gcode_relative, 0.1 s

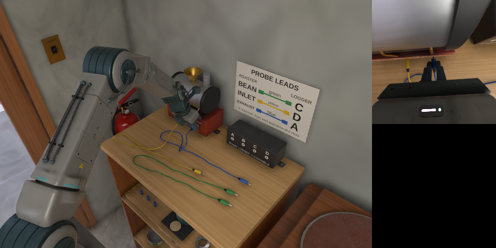R 718 169 899, 40 -4 -92, -7 -100 1, 11. Base. Camera 45 -415 1629, 57 53 -63, 64 -76 -5

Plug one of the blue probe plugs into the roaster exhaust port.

G91 G1 X2.1 Y-0.4 Z0.1 A0.0 B0.0 C0.0 S0.3
M100 (base) -0.3 0.0 0.0
